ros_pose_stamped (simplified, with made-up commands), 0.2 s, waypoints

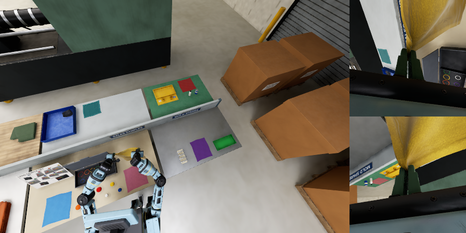R 633 -182 569, 62 0 -79, 14 98 11, 5. L 632 67 567, 61 -1 -79, -76 26 -59, 5. Base. Camera 347 -435 1829, 42 -14 -90, -20 -98 6
right_pose: {position: {x: 0.6329, y: -0.1823, z: 0.5689}, orientation: {x: 0.083, y: 0.942, z: 0.031, w: 0.325}}
right_gripper: {position: 0.0046}
left_pose: {position: {x: 0.6316, y: 0.0671, z: 0.5667}, orientation: {x: -0.576, y: 0.751, z: -0.200, w: 0.253}}
left_gripper: {position: 0.0047}
base: {forward: 0.0000, left: 0.0000, turn_left: 0.000}

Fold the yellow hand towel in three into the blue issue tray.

right_pose: {position: {x: 0.6322, y: -0.1845, z: 0.5687}, orientation: {x: 0.084, y: 0.941, z: 0.032, w: 0.325}}
right_gripper: {position: 0.0061}
left_pose: {position: {x: 0.6310, y: 0.0647, z: 0.5671}, orientation: {x: -0.576, y: 0.751, z: -0.200, w: 0.253}}
left_gripper: {position: 0.0062}
base: {forward: -0.0008, left: -0.0096, turn_left: -0.022}
